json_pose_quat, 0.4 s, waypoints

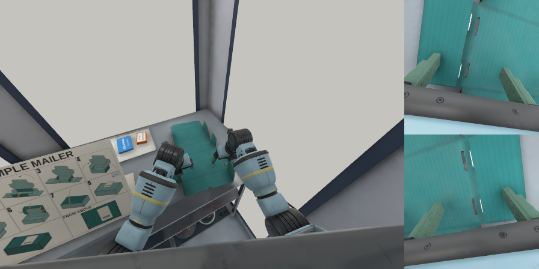R 534 -150 25, 28 16 -95, 21 -97 -10, 100. L 484 63 32, 35 -4 -94, 22 -97 12, 100. Base. Head -5 42. Camera 94 -7 598, 74 -6 -67, -9 -100 0
{"right": {"position": [0.534, -0.150, 0.025], "rotation": [0.067, -0.981, -0.098, -0.150], "gripper": 0.100}, "left": {"position": [0.484, 0.063, 0.032], "rotation": [0.040, 0.977, 0.120, 0.174], "gripper": 0.100}, "base": [0.000, 0.000, 0.000], "head": [-0.086, 0.734]}

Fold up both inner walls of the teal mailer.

{"right": {"position": [0.537, -0.176, 0.082], "rotation": [0.079, -0.968, -0.090, -0.222]}, "left": {"position": [0.485, 0.061, 0.022], "rotation": [0.044, 0.979, 0.119, 0.161]}}
